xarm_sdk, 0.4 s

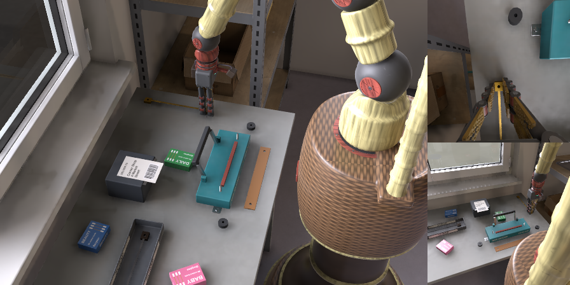R 508 -270 772, 0 1 -100, 9 100 1, 19. Camera 233 1126 2098, 13 -68 -72, -99 -17 -1
arm.set_servo_cartesian([508.5, -269.5, 772.3, 179.6, -0.3, 174.7])
arm.set_gripper_position(125)

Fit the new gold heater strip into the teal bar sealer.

arm.set_servo_cartesian([502.2, -261.2, 818.5, 179.8, 0.1, 179.2])
arm.set_gripper_position(76)
